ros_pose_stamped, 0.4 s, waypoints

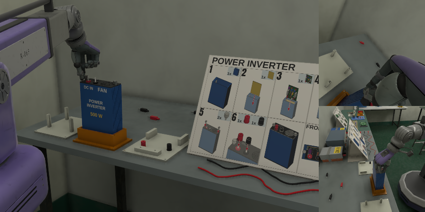R 784 48 212, 0 -1 -100, 100 -10 0, 0, tips 19 43 121, 18 54 120, 7 35 81, -8 31 75, -18 31 66. Base. Camera -546 -453 535, 94 18 -29, 18 -98 -2
pose: {position: {x: 0.7841, y: 0.0481, z: 0.2121}, orientation: {x: 0.741, y: 0.672, z: -0.001, w: 0.004}}
gripper: {position: 0.0000}
thumb: {thumb_x: 0.0188, thumb_y: 0.0426, thumb_z: 0.1206}
index: {index_x: 0.0179, index_y: 0.0536, index_z: 0.1205}
middle: {middle_x: 0.0067, middle_y: 0.0351, middle_z: 0.0814}
ring: {ring_x: -0.0077, ring_y: 0.0307, ring_z: 0.0754}
little: {little_x: -0.0176, little_y: 0.0315, little_z: 0.0659}
base: {forward: 0.0000, left: 0.0000, turn_left: 0.000}

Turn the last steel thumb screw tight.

pose: {position: {x: 0.7840, y: 0.0462, z: 0.2113}, orientation: {x: 0.741, y: 0.672, z: -0.002, w: 0.004}}
gripper: {position: 0.0021}
thumb: {thumb_x: 0.0126, thumb_y: 0.0333, thumb_z: 0.1213}
index: {index_x: 0.0186, index_y: 0.0649, index_z: 0.1231}
middle: {middle_x: 0.0067, middle_y: 0.0347, middle_z: 0.0810}
ring: {ring_x: -0.0077, ring_y: 0.0308, ring_z: 0.0751}
little: {little_x: -0.0176, little_y: 0.0315, little_z: 0.0655}
base: {forward: 0.0000, left: -0.0003, turn_left: 0.000}
